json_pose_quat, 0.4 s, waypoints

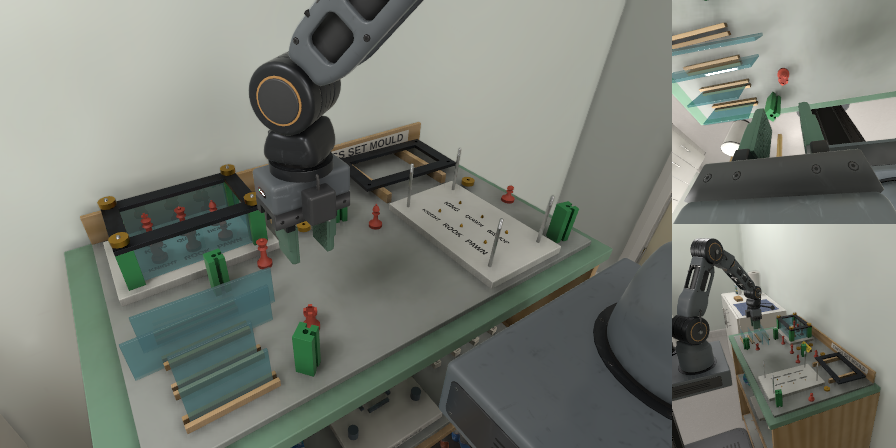R 388 237 169, 0 0 -100, 0 -100 0, 36. Base. Camera 11 418 495, 70 -41 -58, -52 -85 -1
{"arm": {"position": [0.388, 0.237, 0.169], "rotation": [0.001, -1.000, 0.000, 0.000], "gripper": 0.036}, "base": [0.000, 0.000, 0.000]}

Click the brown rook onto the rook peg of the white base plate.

{"arm": {"position": [0.387, 0.239, 0.048], "rotation": [0.003, -1.000, 0.001, -0.001]}}
